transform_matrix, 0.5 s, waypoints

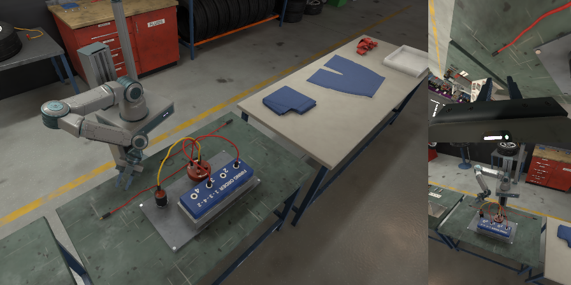R 349 -369 157, 0 -68 -73, 77 47 -44, 32. Base. Camera 1025 -706 1117, -36 60 -71, 84 55 4
matrix: -0.639 0.769 -0.001 0.349 0.563 0.468 -0.681 -0.369 -0.523 -0.436 -0.732 0.157; gripper: 0.032
base: 0.000 0.000 0.000

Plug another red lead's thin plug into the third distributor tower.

matrix: -0.108 0.985 -0.134 0.341 0.728 -0.013 -0.685 -0.382 -0.677 -0.171 -0.716 0.133
